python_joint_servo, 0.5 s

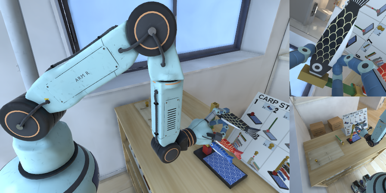R joints 21 48 127 157 93 3, 561 -118 233, 100 5 2, 2 2 -100, 24, tips 0 -49 146, 5 3 146, -5 2 146. Torso joints 292. Base. Camera 142 -447 606, 29 83 -47, 93 -37 -7
arm.servo_j([0.359, 0.840, 2.219, 2.736, 1.630, 0.046])
arm.gripper.move(0.024)
arm.move_thumb(0.000, -0.049, 0.146)
arm.move_index(0.005, 0.003, 0.146)
arm.move_middle(-0.005, 0.002, 0.146)
torso.move(0.292)
base.move(0.000, 0.000, 0.000)

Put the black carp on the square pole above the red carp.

arm.servo_j([0.353, 0.971, 2.153, 2.740, 1.690, 0.019])
arm.gripper.move(0.036)
arm.move_thumb(0.000, -0.019, 0.139)
arm.move_index(-0.025, -0.015, 0.119)
arm.move_middle(0.026, -0.015, 0.118)
